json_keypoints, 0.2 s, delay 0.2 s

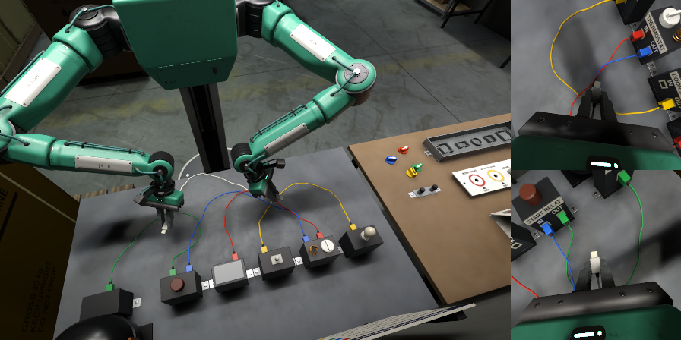R 550 -187 93, 45 -21 -87, -43 -90 0, 17. L 539 186 95, 25 44 -86, 87 -49 0, 17. Base. Camera 921 24 831, -56 14 -82, 25 97 -1
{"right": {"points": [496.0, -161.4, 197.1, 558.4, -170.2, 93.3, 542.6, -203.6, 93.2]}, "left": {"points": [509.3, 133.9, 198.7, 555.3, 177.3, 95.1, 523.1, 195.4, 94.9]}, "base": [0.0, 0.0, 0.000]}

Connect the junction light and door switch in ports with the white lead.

{"right": {"points": [529.2, -119.1, 197.6, 589.8, -127.9, 93.9, 583.7, -147.0, 93.9]}, "left": {"points": [535.8, 135.2, 198.3, 587.0, 167.7, 94.3, 573.5, 182.5, 94.2]}}
